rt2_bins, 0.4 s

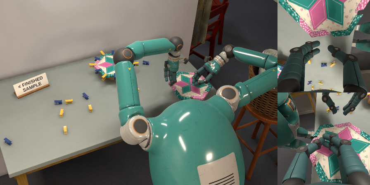R 355 -253 919, -7 82 -57, 99 0 -13, 0, tips 0 -5 145, 12 5 146, -12 3 146. L 419 -133 920, 2 0 -100, -99 17 -1, 20, tips 0 19 146, 12 -18 147, -12 -18 147. Base. Camera -826 736 2182, 65 -36 -67, -44 -89 5

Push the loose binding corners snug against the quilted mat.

0 128 128 128 128 128 128 255 128 128 128 128 128 128 128 128 128 128 128 128 128 128 128 214 128 128 128 128 128 128 128 128 128 130 128 128
